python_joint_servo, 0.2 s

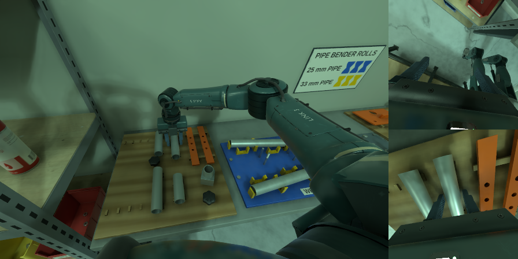R joints 87 23 -102 68 -88 77 59, 564 -144 31, 0 0 -100, -26 -97 0, 43. L joints 108 117 -88 139 -82 108 -152, 201 421 175, 0 0 -100, 8 -100 0, 110. Torso joints 372. Base. Head -24 40. Camera 107 -34 490, 70 -31 -64, -41 -91 0
right.servo_j([1.513, 0.409, -1.774, 1.182, -1.531, 1.344, 1.033])
right.gripper.move(0.043)
left.servo_j([1.885, 2.050, -1.543, 2.432, -1.433, 1.881, -2.659])
left.gripper.move(0.110)
torso.move(0.372)
base.move(0.000, 0.000, 0.000)
head.move(-0.417, 0.698)

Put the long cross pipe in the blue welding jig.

right.gripper.move(0.024)
